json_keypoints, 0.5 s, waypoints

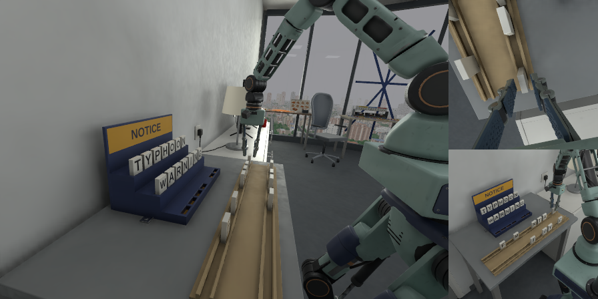R 442 -301 68, -2 0 -100, 100 -2 -2, 30. Base. Camera 392 544 312, 18 -94 -28, -98 -21 6
{"arm": {"points": [443.8, -301.1, 188.3, 417.0, -300.5, 68.7, 466.9, -301.4, 67.9]}, "base": [0.0, 0.0, 0.000]}

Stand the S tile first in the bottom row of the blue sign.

{"arm": {"points": [443.3, -301.6, 170.1, 416.6, -301.0, 50.4, 466.6, -302.0, 49.7]}, "base": [-0.1, 0.0, 0.000]}
